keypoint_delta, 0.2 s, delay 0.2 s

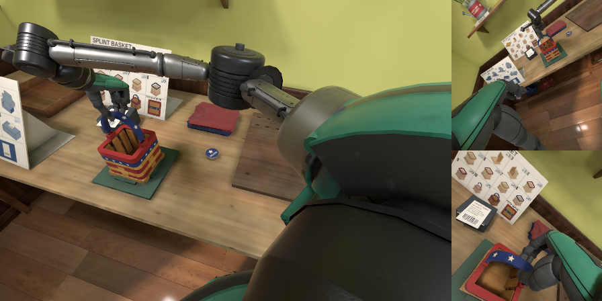R -293 325 432, -1 100 -1, 26 1 96, 15, tips 16 30 124, 24 60 126, 6 60 125, -10 43 56, -22 42 51. L -562 80 -156, -1 100 -1, -9 -1 -100, 96, tips 15 12 123, 21 -106 124, 4 -106 125, -13 -107 122, -28 -104 102. Base. Head -44 45. Camera 567, 3 73 68, 100 -4 0

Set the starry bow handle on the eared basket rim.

R500505500505500514497499486t501515496i499492498m500492497r500500500l500500500 L500500500 B500500500
